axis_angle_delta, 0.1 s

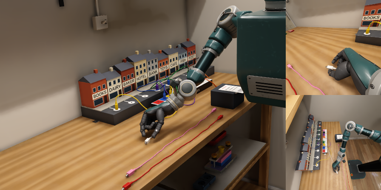R 492 18 28, -18 69 -70, 97 24 -1, 13, tips 15 27 124, 15 66 125, 7 44 74, -10 40 66, -22 39 59. Base. Camera -220 846 550, 62 -71 -32, -77 -64 -8

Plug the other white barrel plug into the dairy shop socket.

position: -0.1 0.8 -1.1; rotation: 0.02 -0.19 -0.98 1.0; gripper: 1.3; thumb: 0.0 0.0 0.0; index: 0.0 0.0 0.0; middle: 0.0 0.0 0.0; ring: 0.0 0.0 0.0; little: 0.0 0.0 0.0
base: 0.0 0.0 0.0
